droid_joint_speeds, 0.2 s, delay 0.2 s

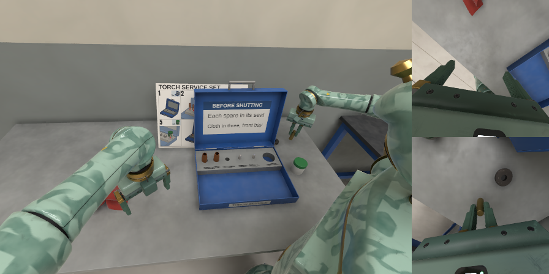R joints 73 83 -77 95 -123 92 -126, 422 -519 67, -1 -1 -100, 94 35 -1, 17. L joints 122 45 -114 105 132 -94 83, 491 226 189, 0 0 -100, 0 -100 0, 110. Torso joints 289. Base. Camera 193 304 688, 53 -50 -69, -66 -75 5

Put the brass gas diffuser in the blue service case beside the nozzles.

[0.00, 0.15, 0.10, 0.90, -0.15, 0.19, 0.43, 0.90, 0.00, 0.00, 0.00, 0.00, 0.00, 0.00, 0.00, 0.00, 0.000, 0.000, 0.000, 0.00]
